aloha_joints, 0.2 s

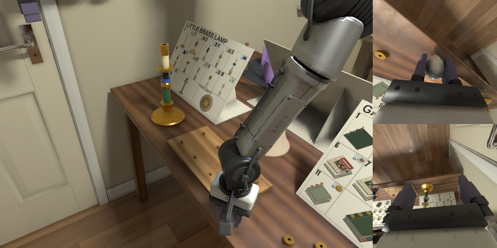R joints 50 19 -36 68 39 -104 24, 633 -226 408, 0 0 -100, 0 -100 0, 94. L joints 47 41 -119 56 88 -26 -125, 390 426 59, 0 0 -100, 49 -87 0, 34. Torso joints 642. Base. Camera 688 705 615, -43 -68 -59, -85 53 0
[0.827, 0.717, -2.070, 0.986, 1.534, -0.450, -2.175, 0.36, 0.867, 0.328, -0.620, 1.195, 0.683, -1.813, 0.418, 1.00, 0.642, 0.000, 0.000, 0.000]

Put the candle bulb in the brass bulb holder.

[0.939, 0.805, -2.125, 1.219, 1.332, -0.497, -1.872, 0.27, 0.867, 0.328, -0.620, 1.196, 0.683, -1.813, 0.418, 1.00, 0.642, 0.000, 0.000, 0.000]
